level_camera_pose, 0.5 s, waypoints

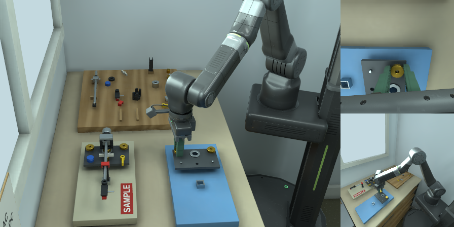R 57 820 1037, 1 100 0, -20 0 98, 24. Base. Camera 888, 2 55 83, 100 -4 0
R514705509501600500480500598024 B500500500

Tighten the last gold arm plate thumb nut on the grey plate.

R514705509500600500583500555000
